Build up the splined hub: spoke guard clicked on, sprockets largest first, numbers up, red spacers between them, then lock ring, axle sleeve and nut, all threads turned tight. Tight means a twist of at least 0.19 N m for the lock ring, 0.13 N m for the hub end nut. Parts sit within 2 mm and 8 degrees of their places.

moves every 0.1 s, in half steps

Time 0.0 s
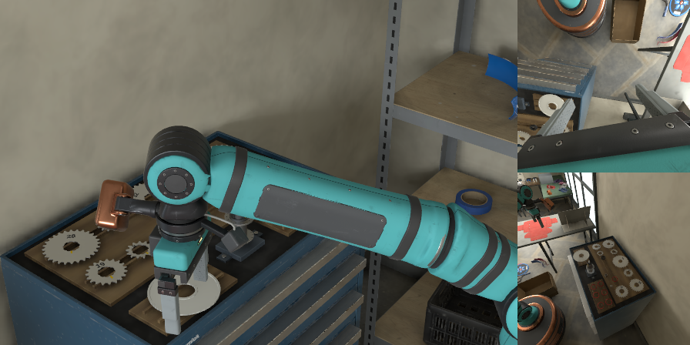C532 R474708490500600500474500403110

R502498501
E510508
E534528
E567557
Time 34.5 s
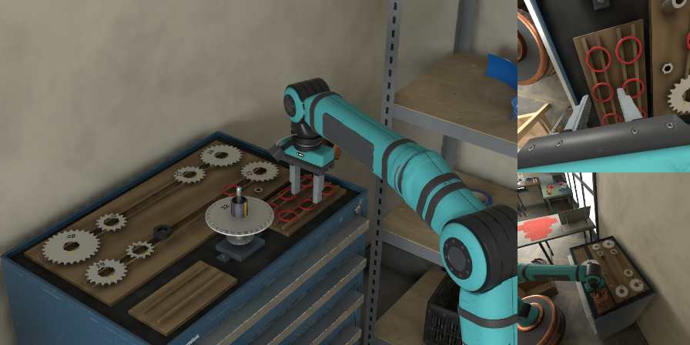C532 R524763646501600500422500563048

R506508498
R506514498
R504524499
R503528497
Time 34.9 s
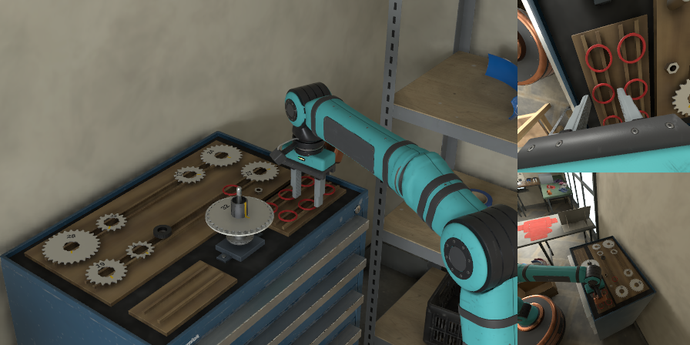C532 R525766646501600500422500563048

R500526497
R502520496
hold
hold
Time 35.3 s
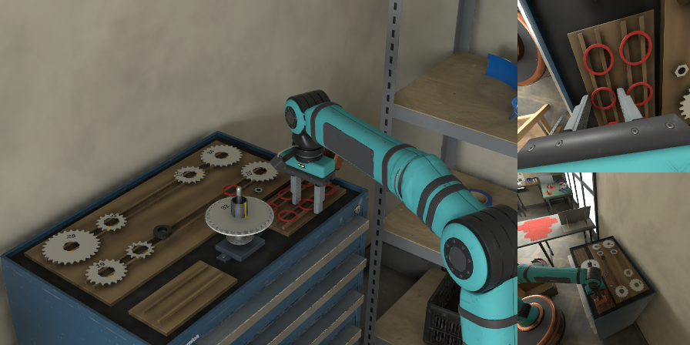C532 R525770646501600500422500563048

R502498499
R502498499500500503460
R502498499500500503460
R500496497500500500460
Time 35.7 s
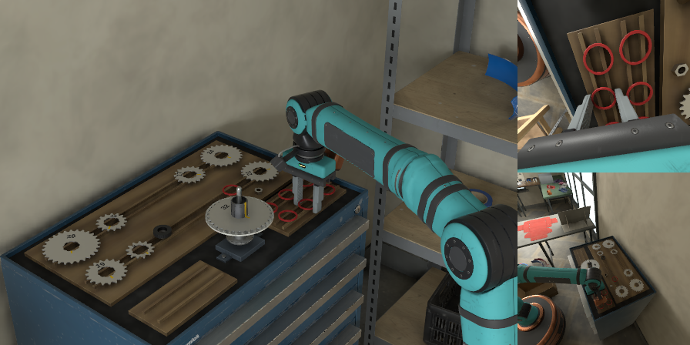C532 R525770646500600500422500563040

R500496497500500500490
R500496497500500500490
R502486496500500500490
R499472496
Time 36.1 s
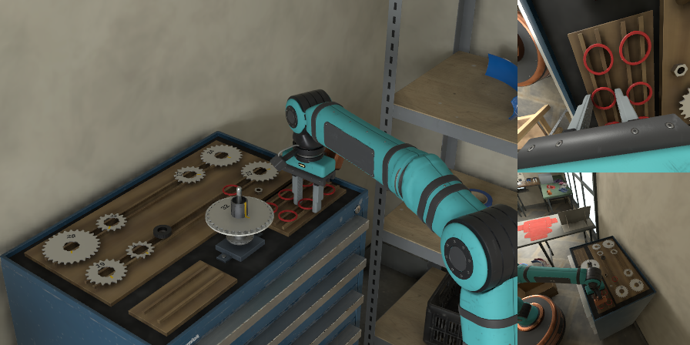C532 R525769646500600500422500563040

R489446486500492500500
R477426475500484500500
R459406458500472500500
R445396446500464500500
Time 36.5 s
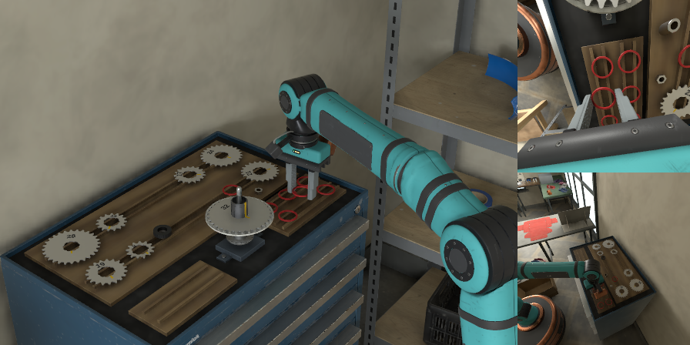C532 R521757642500600500416500554040

R433394434500458500500
R426398428500454500500
R421404422501454502500
R416412419499454503500
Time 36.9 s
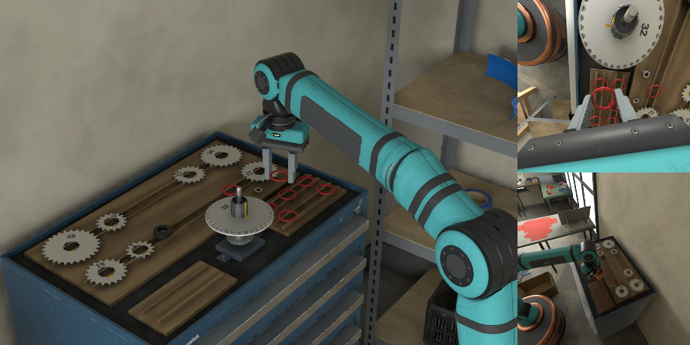C532 R508741630500600501405500531040

R414426416498454501500
R414444417498454501500
R422474425500452500500
R434504435500454502500
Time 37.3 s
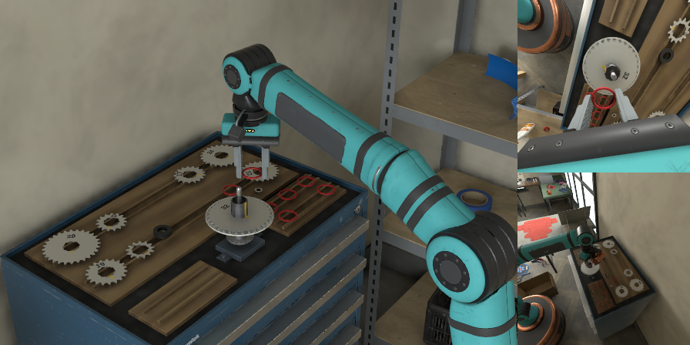C532 R494733617501600500400501504040

R454534453500454502500
R472552470498454502500
R487552483498460500500
R495538491500470500500
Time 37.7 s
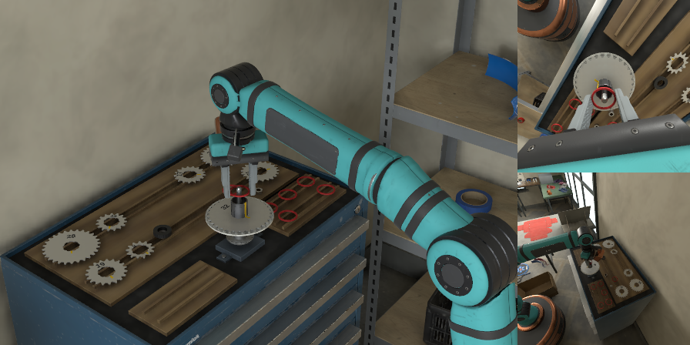C532 R489741613500600500402500479040

R499522494500482500500
hold
hold
hold
hold
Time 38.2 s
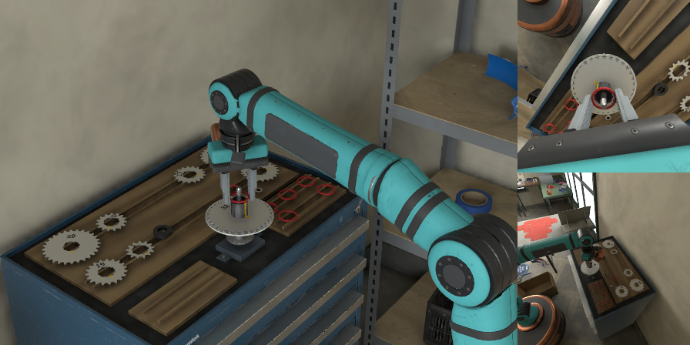C532 R489743612500600500403500474040

hold
R502500499
R502502499
R501506498
R501510498
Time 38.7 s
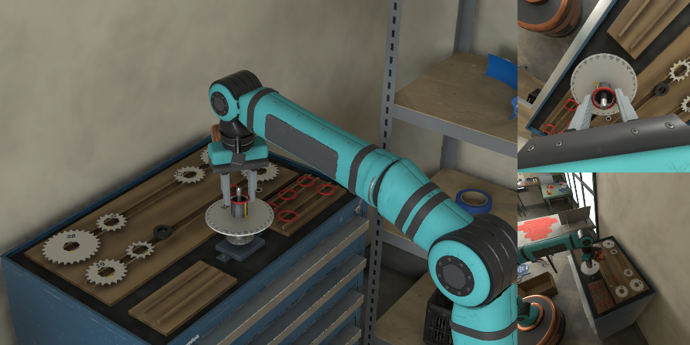C532 R489744613500600500403500474040

R501512498
R503512497
R503512497
R501512496
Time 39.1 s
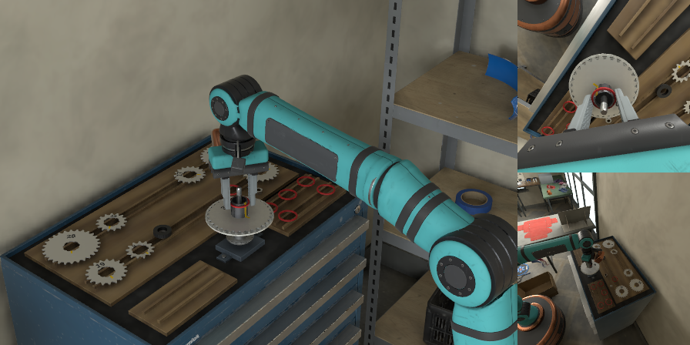C532 R489746612500600500403500474040

R501512498
R501512498
R501512498
R503512497
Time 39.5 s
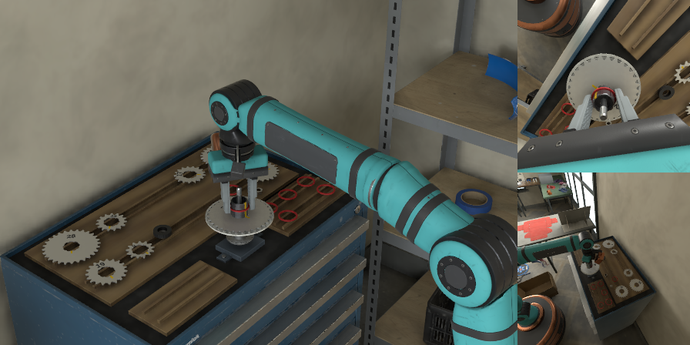C532 R489749613500600500403500474040

R503512497
R502510499
R501508498
hold
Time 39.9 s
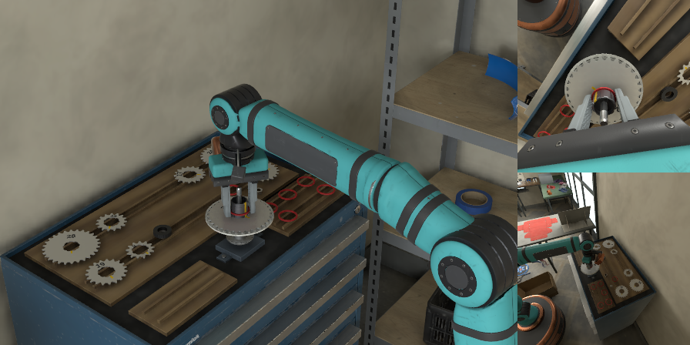C532 R489751613500600500403500474040

hold
R501498496502500501510
R503496497502500501507
hold
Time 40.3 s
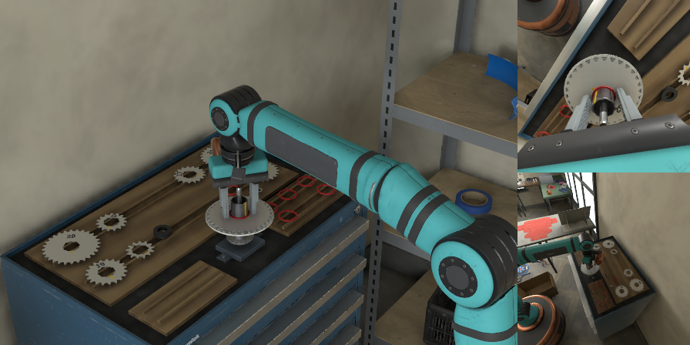C532 R489751612500600500403500474047

R502496499
hold
R501498498
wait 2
R501486496
R501474498500498500500
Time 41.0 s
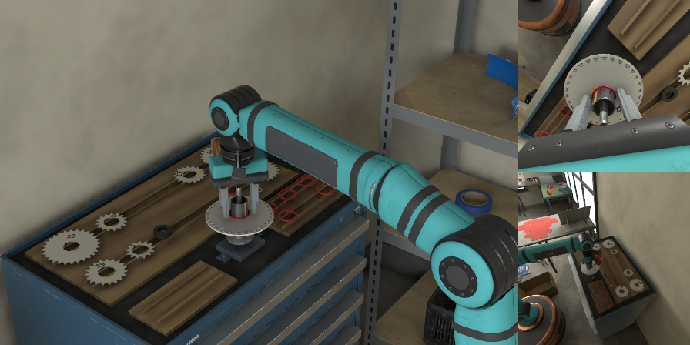C532 R489751613500600500403500474047

R501448498500492500500
R499428498502484501500
R485412494503472503500
R468410490507462504500
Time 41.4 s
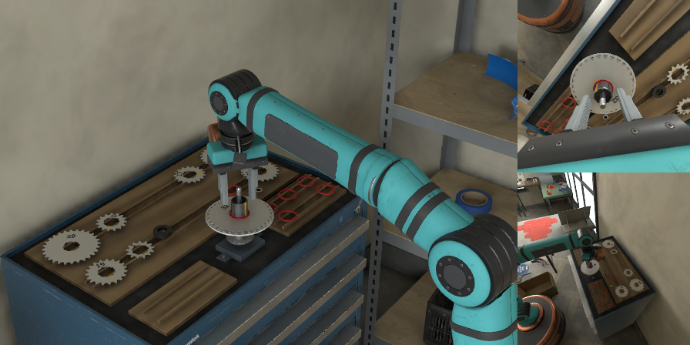C532 R488741612500600501406500467047

R435422485508456503500
R407438483507454503500
R384460478507452504500
R372480478506452506503
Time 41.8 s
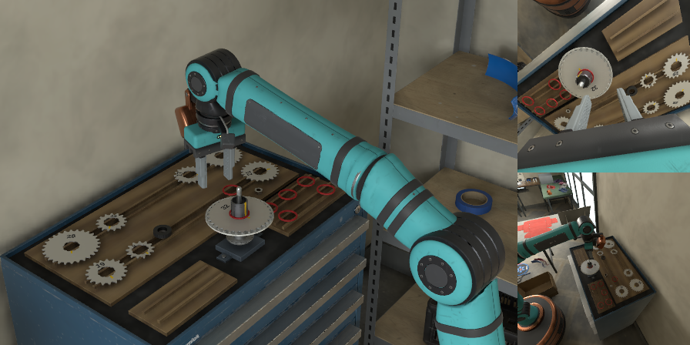C532 R475730610497600505417500444047

R369496476505452506500
R367508474505452507500
R369518475506452508500
R368526474505454509500
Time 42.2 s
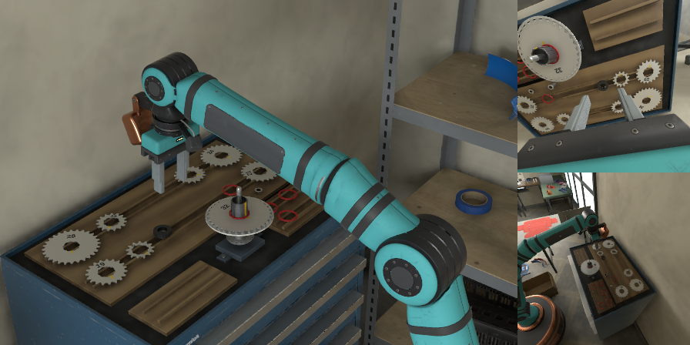C532 R455730607493600506434500425050

R370532475505454509500
R372538476504454509500
R374546475504452510500
R376552476502452508500
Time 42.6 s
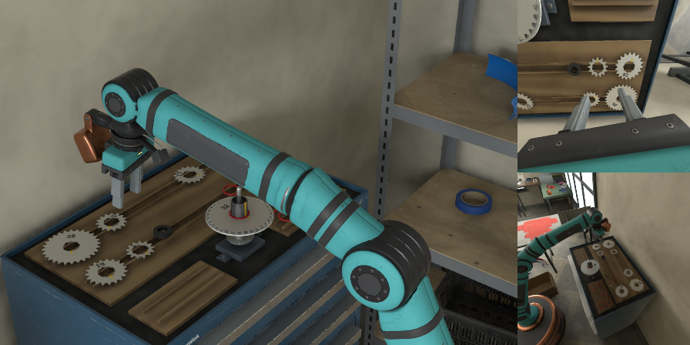C532 R431737603486599506459500409050

R380558477501452508500
R385566478502454510500
R396572480503454510500
R412576482502454510500
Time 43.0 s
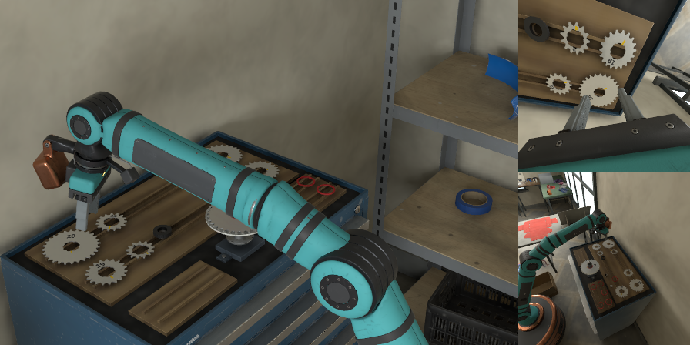C532 R411748600481598503485500401050

R435572487501452510500
R457566489499454510500
R478550492498460508500
R490534495500470506500
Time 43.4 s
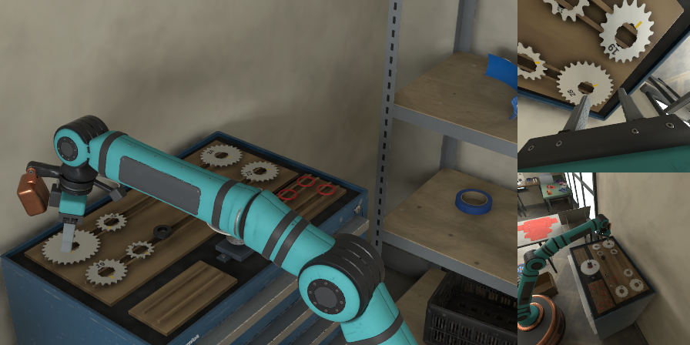C532 R403758598476597498509500400050

R498518498500480504500
R500506498
hold
hold
